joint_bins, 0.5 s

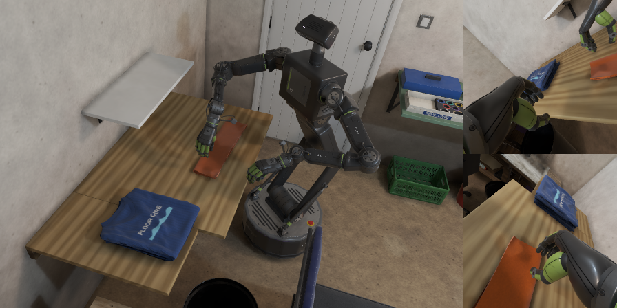R joints 74 27 -89 85 60 -52 30, 559 -41 103, -4 -3 -100, 81 58 -5, 34, tips 15 22 125, 21 71 125, 4 72 125, -12 72 121, -27 74 109. L joints 30 70 -56 124 5 -38 69, 479 242 138, 42 -11 -90, -87 23 -44, 36, tips 15 -21 124, 21 -72 125, 4 -72 125, -12 -73 122, -28 -75 109. Torso joints 467. Base. Camera 1257 1215 1327, -42 -63 -65, -86 50 7

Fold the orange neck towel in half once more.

126 115 127 108 135 130 115 91 128 128 128 128 128 128 128 128 128 128 128 128 128 128 128 128 128 128 128 128 128 128 95 128 128 128 128 128 128 128 128 128 128 128 128 128 128 128 128 128 128 128
